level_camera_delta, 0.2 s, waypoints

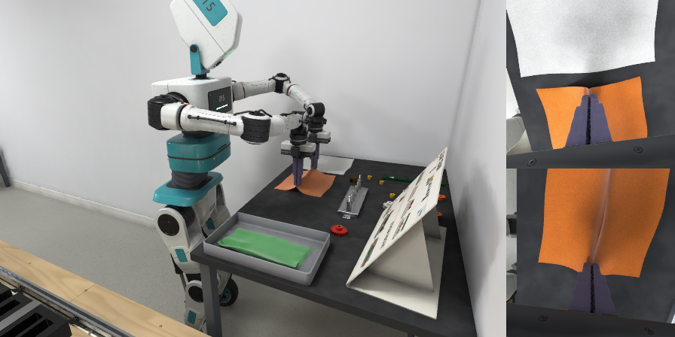R 168 495 1152, 1 100 0, 89 -1 -46, 2. L 269 494 1336, 1 100 0, 89 -1 -46, 2. Base. Camera 538, -1 35 94, 100 3 0

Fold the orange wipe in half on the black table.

R464435519500499501498 L464435519500500501499 B500500500
